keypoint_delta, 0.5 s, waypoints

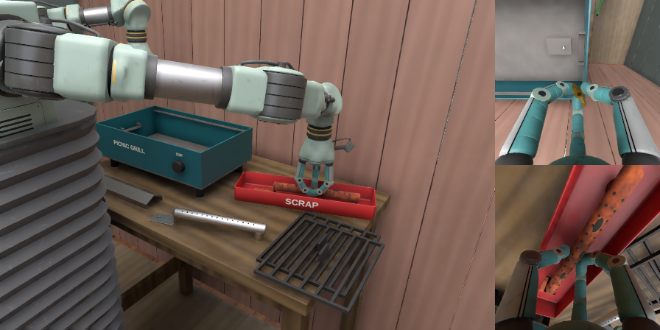R 184 472 899, 1 100 1, -25 1 -97, 14, tips 0 -21 146, 4 11 141, -6 11 141. L -335 298 1236, 0 100 0, -100 0 4, 8, tips 0 14 145, 9 -5 144, -10 -5 144. Base. Camera 510, 1 41 91, 100 -2 0

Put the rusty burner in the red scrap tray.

R500491500503501512496501488t500491500i510504502m491504502 L500500500487500500513500499t499472480i478518482m526524474 B500500500
